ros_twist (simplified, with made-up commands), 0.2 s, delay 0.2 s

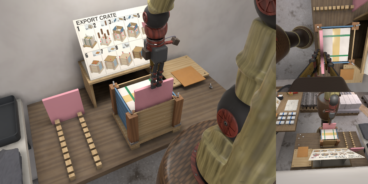R 445 -157 343, 0 -1 -100, 96 -28 0, 12. Base. Camera -40 346 917, 57 -48 -67, -67 -75 -3

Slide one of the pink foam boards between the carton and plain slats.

twist: {linear: {x: 0.001, y: 0.003, z: -0.161}, angular: {x: 0.00, y: 0.00, z: 0.00}}
gripper: {position: 0.011}
cmd_vel: {linear: {x: 0.000, y: 0.000}, angular: {z: 0.00}}
